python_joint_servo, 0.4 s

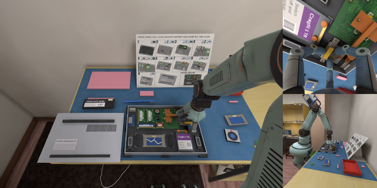R joints 3 17 126 0 27 -3, 360 -21 24, 0 -1 -100, 100 0 0, 29, tips 0 -23 133, 19 11 133, -19 11 133. Torso joints 230. Base. Head 0 52. Camera 50 210 648, 62 0 -79, 0 -100 0
arm.servo_j([0.049, 0.304, 2.200, 0.004, 0.467, -0.048])
arm.gripper.move(0.029)
arm.move_thumb(0.000, -0.023, 0.133)
arm.move_index(0.019, 0.011, 0.133)
arm.move_middle(-0.019, 0.011, 0.133)
torso.move(0.230)
base.move(0.000, 0.000, 0.000)
head.move(-0.001, 0.908)

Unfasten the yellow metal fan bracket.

arm.servo_j([0.049, 0.317, 2.199, 0.004, 0.454, -0.048])
arm.gripper.move(0.022)
arm.move_thumb(0.000, -0.017, 0.133)
arm.move_index(0.015, 0.009, 0.133)
arm.move_middle(-0.015, 0.009, 0.133)
